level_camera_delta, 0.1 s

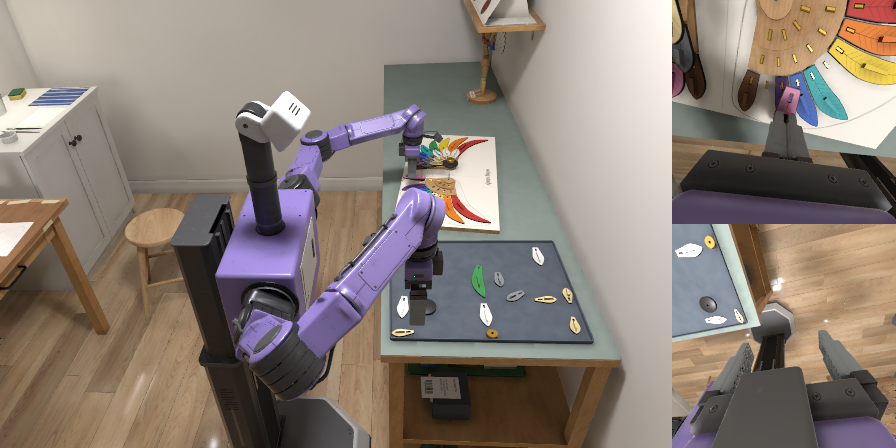R 111 741 742, 0 100 0, -9 0 -100, 94. L 205 968 1593, 0 100 -1, -12 -1 -99, 5. Base. Camera 1893, -4 59 81, 100 6 0

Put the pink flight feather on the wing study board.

R500500500 L504523530502489500496 B500500500
